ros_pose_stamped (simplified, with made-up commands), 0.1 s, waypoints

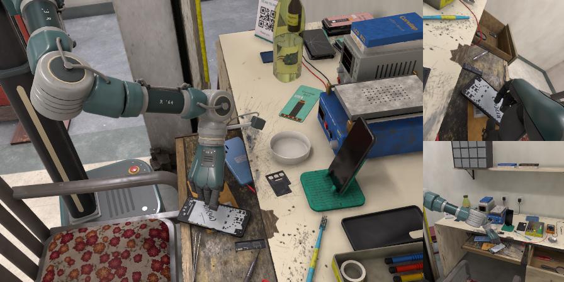R 310 -569 32, 1 -1 -100, -53 -85 0, 18, tips 17 24 107, 17 70 108, 6 44 75, -10 40 66, -21 39 59. Camera 164 -1154 772, 18 71 -68, 94 -32 -9
pose: {position: {x: 0.3101, y: -0.5686, z: 0.0321}, orientation: {x: 0.961, y: -0.278, z: 0.008, w: 0.005}}
gripper: {position: 0.0182}
thumb: {thumb_x: 0.0166, thumb_y: 0.0235, thumb_z: 0.1067}
index: {index_x: 0.0173, index_y: 0.0697, index_z: 0.1078}
middle: {middle_x: 0.0061, middle_y: 0.0438, middle_z: 0.0747}
ring: {ring_x: -0.0101, ring_y: 0.0397, ring_z: 0.0662}
little: {little_x: -0.0211, little_y: 0.0387, little_z: 0.0592}

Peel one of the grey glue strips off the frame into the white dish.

pose: {position: {x: 0.3035, y: -0.5748, z: 0.0273}, orientation: {x: 0.962, y: -0.272, z: 0.010, w: 0.006}}
gripper: {position: 0.0183}
thumb: {thumb_x: 0.0166, thumb_y: 0.0235, thumb_z: 0.1069}
index: {index_x: 0.0173, index_y: 0.0697, index_z: 0.1079}
middle: {middle_x: 0.0058, middle_y: 0.0432, middle_z: 0.0757}
ring: {ring_x: -0.0102, ring_y: 0.0401, ring_z: 0.0657}
little: {little_x: -0.0208, little_y: 0.0387, little_z: 0.0593}
